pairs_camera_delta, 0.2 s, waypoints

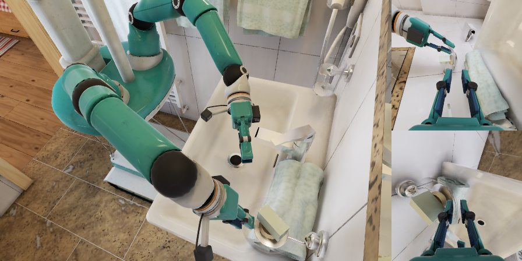R 99 192 539, 57 54 62, -80 21 56, 16. L 125 61 627, 5 91 -40, 14 39 91, 22. Camera 797, -12 -60 -79

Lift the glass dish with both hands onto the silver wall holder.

R: position x=-2 y=-3 z=-3 | L: position x=-2 y=-2 z=+1
